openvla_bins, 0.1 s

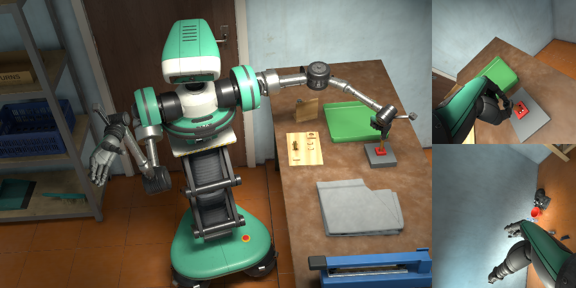R -326 64 1491, 45 42 -79, -73 68 -6, 96, tips 15 -12 123, 21 106 124, 4 106 125, -13 107 122, -28 104 102. L 709 -39 2100, 12 74 66, -14 67 -73, 8, tips 15 -30 124, 16 -62 126, 6 -44 74, -10 -40 66, -21 -39 59. Base. Camera 1574, -10 -74 -67

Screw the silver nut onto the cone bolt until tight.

128 128 128 128 128 128 255 128 128 128 128 128 128 128 128 128 128 128 128 128 128 128 128 128 128 129 139 138 0 128 124 127 129 132 127 128 128 127 128 128 127 128 128 127 128 128 128
